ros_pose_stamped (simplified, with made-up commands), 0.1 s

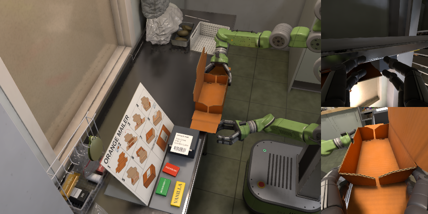R 503 -89 834, -6 84 -53, 99 -1 -12, 126, tips 17 -71 145, 18 79 141, -18 80 143, -18 -65 148. L 438 224 795, 88 47 -4, -46 88 7, 39, tips 18 28 146, 18 -27 146, -18 -28 146, -18 27 146. Base. Camera 389 1117 1998, 23 -62 -75, -96 -29 -5
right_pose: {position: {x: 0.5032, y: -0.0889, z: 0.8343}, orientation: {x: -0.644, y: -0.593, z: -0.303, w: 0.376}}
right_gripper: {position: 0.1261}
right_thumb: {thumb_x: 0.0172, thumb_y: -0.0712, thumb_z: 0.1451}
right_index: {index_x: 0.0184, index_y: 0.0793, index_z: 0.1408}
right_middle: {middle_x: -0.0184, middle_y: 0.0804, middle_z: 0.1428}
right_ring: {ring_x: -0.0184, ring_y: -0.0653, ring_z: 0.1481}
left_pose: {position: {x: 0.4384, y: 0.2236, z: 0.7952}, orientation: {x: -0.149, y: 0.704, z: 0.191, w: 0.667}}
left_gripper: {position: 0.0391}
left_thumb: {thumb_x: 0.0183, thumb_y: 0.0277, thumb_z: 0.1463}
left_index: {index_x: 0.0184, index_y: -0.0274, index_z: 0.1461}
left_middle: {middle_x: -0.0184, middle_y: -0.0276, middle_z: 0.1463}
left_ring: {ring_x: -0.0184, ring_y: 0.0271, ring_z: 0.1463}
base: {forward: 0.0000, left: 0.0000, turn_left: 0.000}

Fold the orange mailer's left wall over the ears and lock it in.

right_pose: {position: {x: 0.5033, y: -0.0889, z: 0.8326}, orientation: {x: -0.649, y: -0.595, z: -0.296, w: 0.370}}
right_gripper: {position: 0.1218}
right_thumb: {thumb_x: 0.0180, thumb_y: -0.0641, thumb_z: 0.1478}
right_index: {index_x: 0.0184, index_y: 0.0719, index_z: 0.1440}
right_middle: {middle_x: -0.0184, middle_y: 0.0390, middle_z: 0.1518}
right_ring: {ring_x: -0.0184, ring_y: -0.0301, ring_z: 0.1510}
left_pose: {position: {x: 0.4455, y: 0.2286, z: 0.8297}, orientation: {x: -0.114, y: 0.713, z: 0.211, w: 0.659}}
left_gripper: {position: 0.0396}
left_thumb: {thumb_x: 0.0183, thumb_y: 0.0280, thumb_z: 0.1464}
left_index: {index_x: 0.0184, index_y: -0.0274, index_z: 0.1460}
left_ring: {ring_x: -0.0184, ring_y: 0.0275, ring_z: 0.1463}
base: {forward: 0.0001, left: 0.0000, turn_left: 0.000}
